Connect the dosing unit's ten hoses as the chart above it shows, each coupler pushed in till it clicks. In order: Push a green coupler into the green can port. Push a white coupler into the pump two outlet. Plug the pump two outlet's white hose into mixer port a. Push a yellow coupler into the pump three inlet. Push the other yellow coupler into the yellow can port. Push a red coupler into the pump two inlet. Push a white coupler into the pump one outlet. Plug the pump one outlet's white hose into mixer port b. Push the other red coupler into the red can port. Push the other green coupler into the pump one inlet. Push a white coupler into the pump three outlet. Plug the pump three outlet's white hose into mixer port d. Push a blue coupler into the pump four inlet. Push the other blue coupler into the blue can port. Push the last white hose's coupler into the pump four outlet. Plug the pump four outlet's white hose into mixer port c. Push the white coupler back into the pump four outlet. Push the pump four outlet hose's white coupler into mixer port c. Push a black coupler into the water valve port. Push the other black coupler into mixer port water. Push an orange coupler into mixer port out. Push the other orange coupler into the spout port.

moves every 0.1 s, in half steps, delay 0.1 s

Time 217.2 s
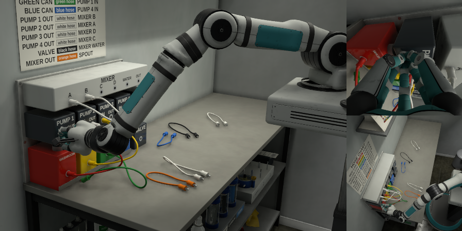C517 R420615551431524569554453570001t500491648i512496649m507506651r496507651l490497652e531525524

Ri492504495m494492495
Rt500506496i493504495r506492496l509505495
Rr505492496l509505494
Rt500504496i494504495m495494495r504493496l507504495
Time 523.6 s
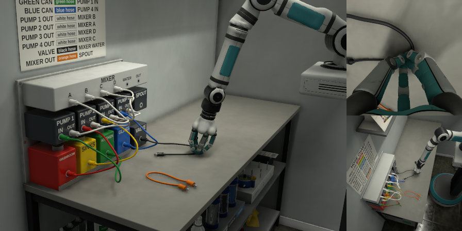C517 R533659641480598504562516423000t500492649i511495647m506507646r496502649l487495647e584503638

Ri490505494
R508508501t500508495i493504495m496496496r507495496l507503496
R504506499t500504497i494504498m497497499r503500498l507503499
R504500499t500495499i500502500m501502501r498506498l502502500
R504494501t500500498i497503499m499500500r498507499l505503499
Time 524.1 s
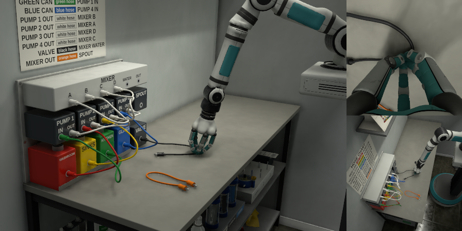C517 R533659641481598504562515423000t500492649i511494648m507508647r495503650l487495648e584503637

R504482501t500497498i499503499m500501500r497507496l502502499
R502466501t500495498i503502498m501504499r496506498l499500498
R503454499500500500500t500492499i507500497m504507498r495507498l495499498
R504450499t500490500i512499498m506510498r494508500l491497499
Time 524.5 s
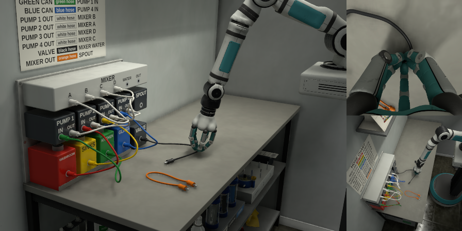C517 R533654641482598504562515423011t500486646i512495647m508511647r492511646l487496647e586500637

R502460501t500491501i515498499m507510499r494508501l490497501
R502472501t500494500i508498501m504506501
R502486501i502498502m502502501
Rr499501500
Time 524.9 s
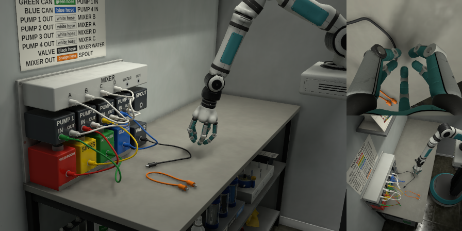C517 R533647641482598504562515423033t500476647i525493645m515521646r486519647l478493647e590494637

hold
hold
hold
hold
